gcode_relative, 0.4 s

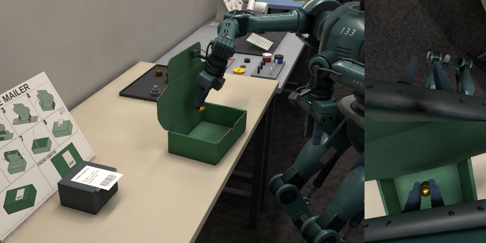R 557 -48 133, 27 -25 -93, -69 -73 -1, 18. L 333 276 144, 1 1 -100, -1 -100 -1, 34. Base. Camera 956 1220 752, -23 -86 -46, -96 26 -1

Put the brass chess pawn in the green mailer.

T1 G91 G1 X28.9 Y31.3 Z0.6 A0.3 B0.1 C-0.4 S8.8
